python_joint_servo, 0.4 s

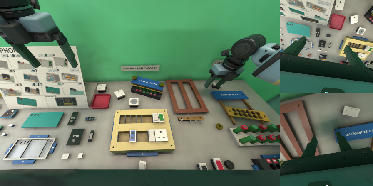R joints 113 56 -80 87 84 -91 26, 573 -383 75, 7 0 -100, 6 -100 0, 55. L joints 154 50 -101 102 115 -101 52, 474 267 271, 0 1 -100, 0 -100 0, 110. Torso joints 372. Base. Head 0 50. Camera 203 0 449, 64 0 -77, 0 -100 0
right.servo_j([1.967, 0.982, -1.395, 1.516, 1.470, -1.584, 0.462])
right.gripper.move(0.055)
left.servo_j([2.684, 0.867, -1.764, 1.778, 2.001, -1.760, 0.912])
left.gripper.move(0.110)
torso.move(0.372)
base.move(0.000, 0.000, 0.000)
head.move(0.001, 0.874)

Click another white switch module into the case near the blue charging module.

right.servo_j([1.979, 0.869, -1.379, 1.082, 1.450, -1.632, 0.501])
head.move(0.003, 0.873)
